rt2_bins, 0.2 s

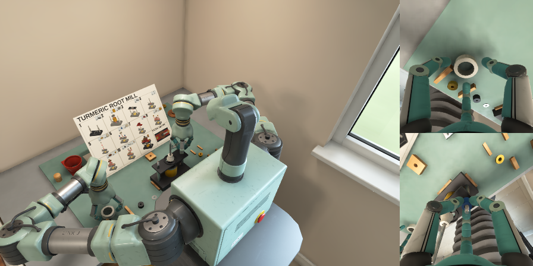R 402 -178 147, 0 0 -100, -95 -30 0, 14, tips 0 -14 146, 13 7 146, -14 8 146. L 418 202 47, 0 -1 -100, 98 -21 0, 66, tips 0 41 147, 36 -21 147, -35 -20 147. Base. Camera -207 390 986, 50 -56 -67, -70 -71 6

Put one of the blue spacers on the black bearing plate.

0 128 128 125 128 128 128 255 128 128 128 128 128 128 128 128 128 128 129 123 128 128 128 137 128 128 128 128 128 128 128 128 128 128 128 128
